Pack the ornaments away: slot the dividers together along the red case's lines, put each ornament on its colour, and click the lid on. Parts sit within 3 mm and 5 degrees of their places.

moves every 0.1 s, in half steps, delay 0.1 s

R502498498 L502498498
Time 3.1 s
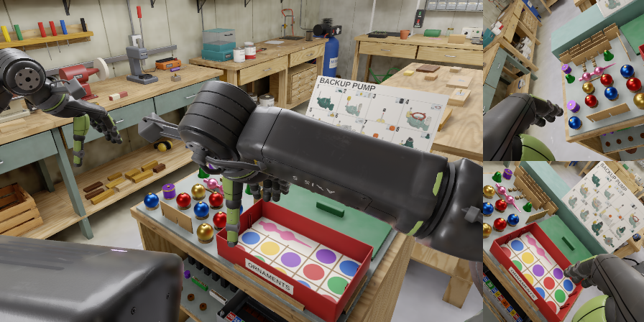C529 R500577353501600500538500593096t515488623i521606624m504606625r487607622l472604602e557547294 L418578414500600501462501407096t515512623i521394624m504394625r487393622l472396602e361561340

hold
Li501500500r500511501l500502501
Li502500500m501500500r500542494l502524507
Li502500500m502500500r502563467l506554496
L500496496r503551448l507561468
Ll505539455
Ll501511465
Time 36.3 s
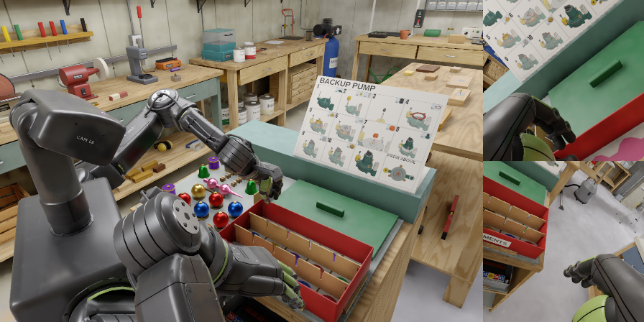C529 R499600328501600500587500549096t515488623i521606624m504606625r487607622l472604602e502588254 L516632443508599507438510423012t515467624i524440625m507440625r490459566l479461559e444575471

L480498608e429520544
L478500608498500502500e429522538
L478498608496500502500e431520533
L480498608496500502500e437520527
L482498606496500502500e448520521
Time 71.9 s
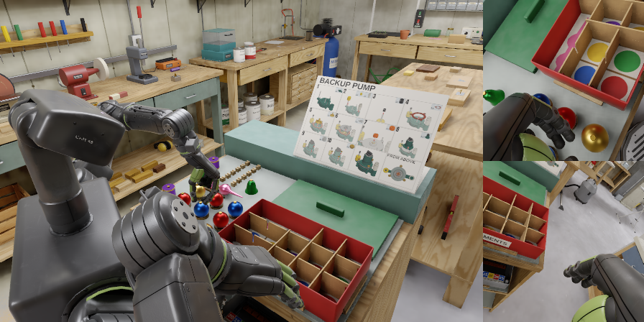C529 R499600328501600500587500549096t515488623i521606624m504606625r487607622l472604602e502588254 L466632442472592473413464467015t515468624i523438625m506438625r490460566l478461560e394588488

L443502531500468518500
L443504531500468518500
L443508533500468518500
L445514531500468516500
L453526525500474514500
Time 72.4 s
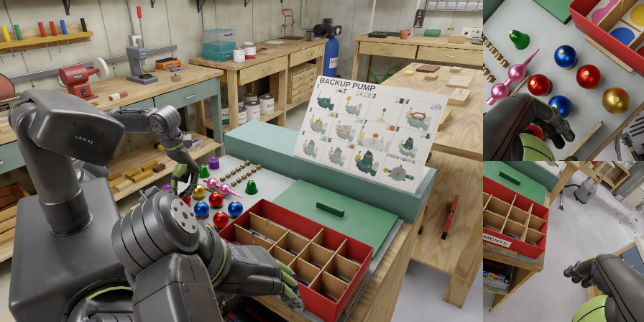C529 R499600328501600500587500549096t515488623i521606624m504606625r487607622l472604602e502588254 L450633450468587463433451444015t515468624i523438625m506438625r490460566l478461560e381594487

L464534519500480512500
L480524512
hold
L502498500502500500500
hold
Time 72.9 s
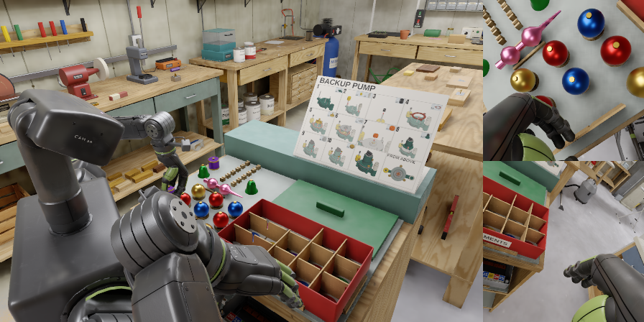C529 R499600328501600500587500549096t515488623i521606624m504606625r487607622l472604602e502588254 L441639454467584457447446435015t515468624i523438625m506438625r490460566l478461560e374600485

hold
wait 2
L502500502
L504500502
hold
L502500500
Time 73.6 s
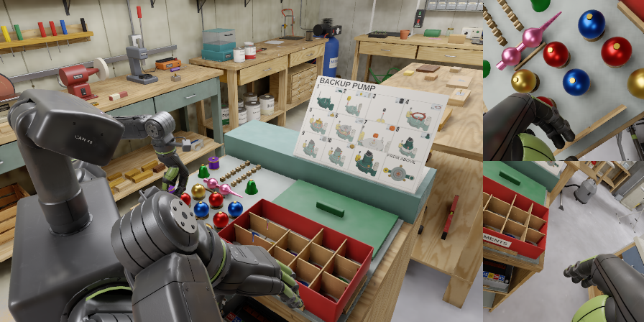C529 R499600328501600500587500549096t515488623i521606624m504606625r487607622l472604602e502588254 L442639454467584458447446434015t515468624i523438625m506438625r490460566l478461560e374599485

hold
hold
L500522500
L500546500
L500550500
L500538500
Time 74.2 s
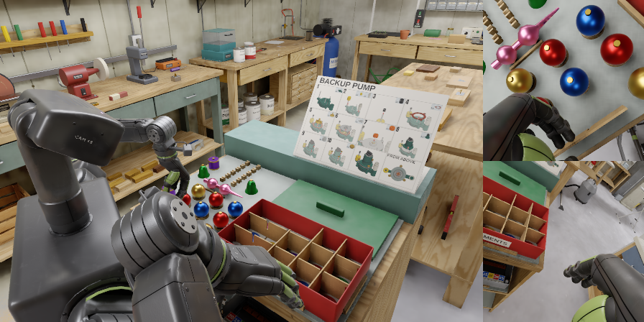C529 R499600328501600500587500549096t515488623i521606624m504606625r487607622l472604602e502588254 L442644454467584458447446434015t515468624i523438625m506438625r490460566l478461560e374601485

L500520502
hold
L500500500
hold
Lt500496500i500505500m500504500
hold
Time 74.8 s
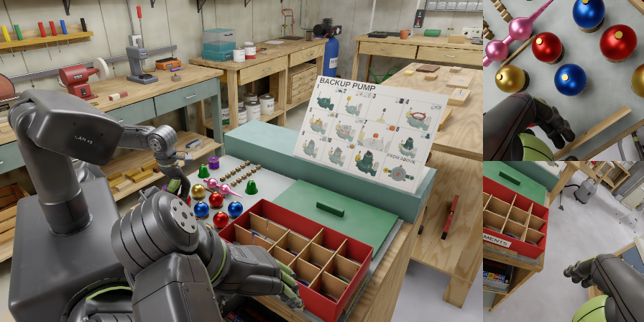C529 R499600328501600500587500549096t515488623i521606624m504606625r487607622l472604602e502588254 L442649455467585458447447434015t515468624i523438625m506438625r490460566l478461560e373602485

Lt500496500i500505500m500504500
Lt500496500i500505500m500504500
Lt500496500i500505500m500504500
Lt500496500i500506500m500505500
Lt500496500m500505500
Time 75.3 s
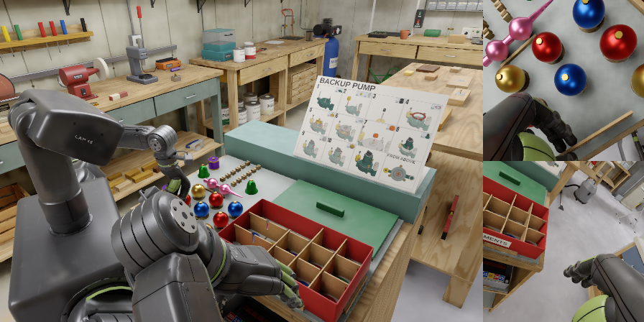C529 R499600328501600500587500549096t515488623i521606624m504606625r487607622l472604602e502588254 L442649455467584458447447434003t515463624i524445626m506444625r490460566l478461560e373602485

Lt500497499i499503499m500501500
Lt501490496i499505497m500502497r500499498l501499498
Lt502484493i498507496m499505496r500500497
L500494500t502483493i498508496m499507496l501499497
L500468500r500500497
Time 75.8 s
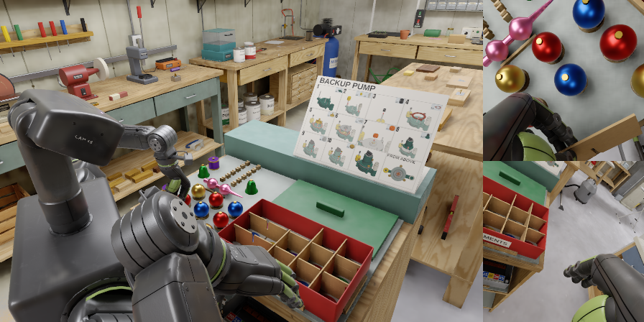C529 R499600328501600500587500549096t515488623i521606624m504606625r487607622l472604602e502588254 L442649455467585458447447434000t515460624i524447625m506446625r490459564l479461558e373602485

L502440500t502486495r500500497l501500498
L506414500r500500497l500500498
L510404496500504498500r500500497l500500498e524462505
L526422489500516494500e528458507
L542450481500528488500r500499497l500499498
